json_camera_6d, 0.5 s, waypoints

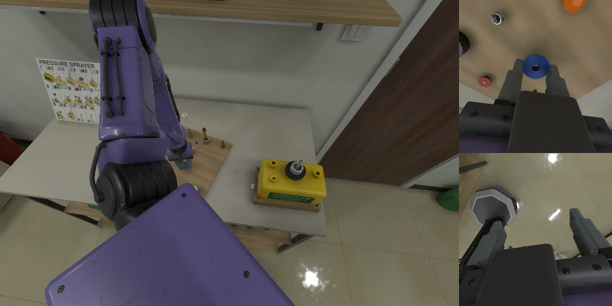R 652 364 93, 0 56 83, 67 62 -42, 94. L -191 49 806, 0 56 83, 99 -11 7, 36. Base. Head 48 56. Camera 746, 0 -56 -83
{"right": {"position": [0.652, 0.364, 0.093], "rotation": [0.744, -0.554, 0.374, 0.669, 0.616, -0.417], "gripper": 0.094}, "left": {"position": [-0.191, 0.049, 0.806], "rotation": [-0.127, -0.820, 0.559, 0.992, -0.107, 0.068], "gripper": 0.036}, "base": [0.000, 0.000, 0.000], "head": [0.839, 0.977]}

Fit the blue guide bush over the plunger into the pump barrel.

{"right": {"position": [0.653, 0.365, 0.093], "rotation": [0.744, -0.554, 0.374, 0.669, 0.616, -0.416], "gripper": 0.094}, "left": {"position": [-0.032, -0.002, 0.679], "rotation": [0.331, -0.780, 0.532, 0.944, 0.278, -0.181], "gripper": 0.032}, "base": [0.000, 0.000, 0.000], "head": [0.839, 0.977]}
